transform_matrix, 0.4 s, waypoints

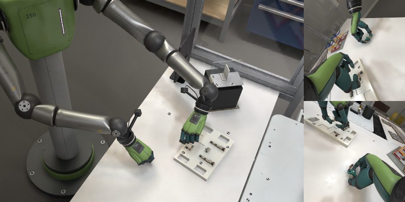R 637 126 17, -14 17 -98, 93 35 -7, 21, tips 14 22 125, 15 72 126, 6 45 64, -10 43 56, -22 42 51. L 693 307 67, 16 -2 -99, -31 95 -7, 12, tips 17 -28 106, 18 -66 107, 6 -44 74, -10 -40 66, -21 -39 59. Camera 1221 -334 1241, -51 41 -76, 57 82 6
right matrix: -0.330 0.933 -0.140 0.637 0.921 0.351 0.170 0.126 0.208 -0.073 -0.975 0.017; gripper: 0.021; thumb: 0.014 0.022 0.125; index: 0.015 0.072 0.126; middle: 0.006 0.045 0.064; ring: -0.010 0.043 0.056; little: -0.022 0.042 0.051
left matrix: -0.939 -0.307 0.158 0.693 -0.313 0.949 -0.019 0.307 -0.144 -0.068 -0.987 0.067; gripper: 0.012; thumb: 0.017 -0.028 0.106; index: 0.018 -0.066 0.107; middle: 0.006 -0.044 0.074; ring: -0.010 -0.040 0.066; little: -0.021 -0.039 0.059

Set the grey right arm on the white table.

right matrix: -0.330 0.933 -0.141 0.637 0.921 0.351 0.170 0.126 0.208 -0.074 -0.975 0.016; gripper: 0.070; thumb: 0.015 -0.011 0.123; index: 0.015 0.106 0.123; middle: 0.006 0.044 0.074; ring: -0.010 0.040 0.065; little: -0.021 0.039 0.056
left matrix: -0.939 -0.307 0.158 0.694 -0.313 0.949 -0.019 0.307 -0.144 -0.068 -0.987 0.067; little: -0.021 -0.038 0.059
